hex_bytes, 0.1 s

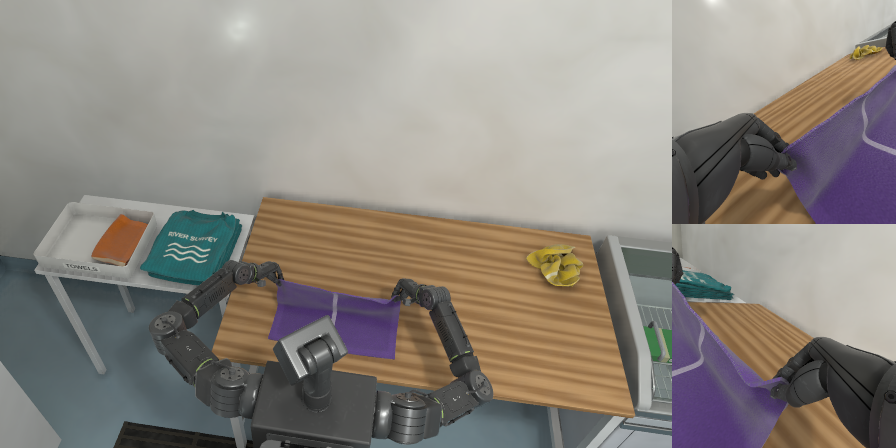R 248 1507 1120, -40 91 8, -20 -18 96, 0, tips 12 30 105, 18 43 106, 3 40 106, -11 38 102, -23 40 92. L -144 1509 1174, 41 91 -3, -46 17 -87, 0, tips 13 -35 106, 18 -46 106, 4 -44 107, -10 -38 102, -23 -40 92. Base. Camera 1651, 2 72 69, 100 -3 0

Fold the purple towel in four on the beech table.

800800800800800800FFF800800800800800800800800800800800800800800800800800800800800800FFF800800800800800800800800800800800800800800800800800800
